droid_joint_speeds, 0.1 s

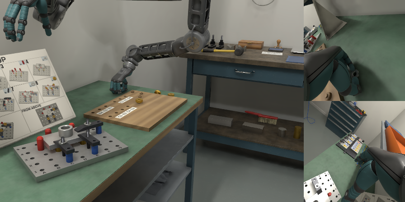R joints 47 7 -38 89 12 -93 37, 634 -48 370, 0 0 -100, 100 0 0, 96, tips 15 -12 123, 21 106 124, 4 106 125, -13 107 122. L joints -17 2 -96 78 -55 -75 89, -29 -150 -4, 0 1 -100, -94 34 0, 11, tips 17 -25 106, 18 -59 108, 6 -44 72, -10 -40 64. Torso joints 552. Base. Camera 1303 565 471, -88 -35 -32, -38 93 1

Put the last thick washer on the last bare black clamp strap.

[0.00, 0.00, 0.00, 0.00, 0.00, 0.00, 0.00, 0.00, 0.000, 0.000, 0.000, 0.000, 0.000, 0.000, 0.000, 0.000, 0.000, 0.000, 0.000, 0.000, 0.00, 0.00, 0.00, 0.00, 0.00, 0.00, 0.00, 1.00, 0.009, 0.001, -0.001, 0.000, 0.000, 0.000, 0.000, 0.000, -0.013, 0.000, 0.000, -0.013, 0.000, 0.000, 0.000, 0.00]
